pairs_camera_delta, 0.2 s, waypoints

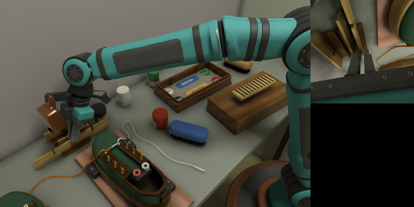R -255 102 770, -26 87 41, 68 47 -57, 10. Camera 629, -4 -74 -67

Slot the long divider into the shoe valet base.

position x=+0 y=+6 z=+6 grip=+1
